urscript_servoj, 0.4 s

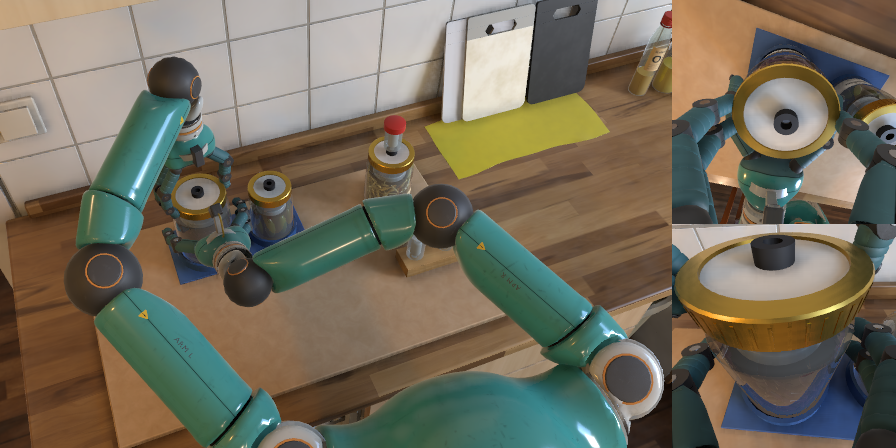R joints 147 5 -97 74 -132 74 15, 582 267 97, 90 19 -39, 20 -98 0, 114, tips 0 -66 145, 12 65 147, -12 65 147. L joints 146 69 -92 70 -67 105 -36, 585 271 166, -1 0 -100, 35 -94 0, 84, tips 0 53 145, 12 -48 147, -12 -48 147. Torso joints 326. Base. Camera -211 270 1021, 61 -19 -77, -27 -96 2
servoj([2.5742, 0.0877, -1.6984, 1.2905, -2.3037, 1.2961, 0.2554]) # right
rq_move(25) # right
set_thumb([0.000, -0.066, 0.145]) # right
set_index([0.012, 0.065, 0.147]) # right
set_middle([-0.012, 0.065, 0.147]) # right
servoj([2.5422, 1.2070, -1.6124, 1.2303, -1.1726, 1.8270, -0.6369]) # left
rq_move(85) # left
set_thumb([0.000, 0.053, 0.145]) # left
set_index([0.012, -0.048, 0.147]) # left
set_middle([-0.012, -0.048, 0.147]) # left
set_torso([0.326])
set_base([0.000, 0.000, 0.0000])

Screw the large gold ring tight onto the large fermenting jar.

servoj([2.6152, 0.1152, -1.6680, 1.4044, -2.2831, 1.3728, 0.2984]) # right
rq_move(24) # right
set_middle([-0.012, 0.065, 0.146]) # right
servoj([2.5294, 1.2187, -1.6098, 1.2590, -1.1755, 1.8100, -0.6246]) # left
rq_move(114) # left
set_thumb([0.000, 0.028, 0.143]) # left
set_index([0.012, -0.030, 0.145]) # left
set_middle([-0.012, -0.028, 0.145]) # left
set_base([0.000, 0.000, 0.0001])
